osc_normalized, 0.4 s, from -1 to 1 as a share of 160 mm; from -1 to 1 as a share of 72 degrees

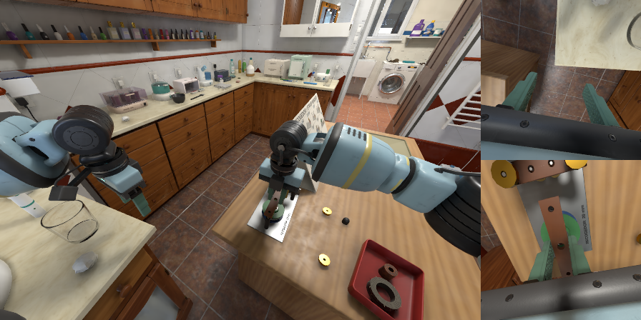R 551 -47 94, 0 0 -100, -36 -93 0, 23. L 427 317 151, 1 0 -100, 36 93 0, 69. Base. Head 9 37. Camera 213 13 487, 79 12 -60, 15 -99 0

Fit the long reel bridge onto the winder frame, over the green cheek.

[0.000, 0.000, -0.061, 0.000, 0.000, 0.000, 0.75, 0.000, 0.000, 0.000, 0.000, 0.000, 0.000, -0.26, 0.000, 0.000, 0.000, 0.000, 0.000]
